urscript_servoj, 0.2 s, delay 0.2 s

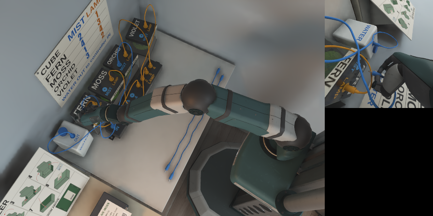R joints -23 61 84 -32 -71, 765 268 193, 83 -27 -49, 31 95 0, 1, tips 18 34 106, 19 56 108, 7 45 62. Torso joints 725. Base. Camera 253 470 1361, 19 -31 -93, -83 -56 2
servoj([-0.3994, 1.0686, 1.4660, -0.5620, -1.2423])
rq_move(251)
set_thumb([0.018, 0.034, 0.106])
set_index([0.019, 0.056, 0.108])
set_middle([0.007, 0.045, 0.062])
set_torso([0.725])
set_base([0.000, 0.000, 0.0000])

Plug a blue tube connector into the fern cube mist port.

servoj([-0.3999, 1.0745, 1.4643, -0.5710, -1.2407])
rq_move(255)
set_thumb([0.019, 0.041, 0.104])
set_index([0.020, 0.050, 0.105])
set_base([0.000, 0.000, -0.0001])
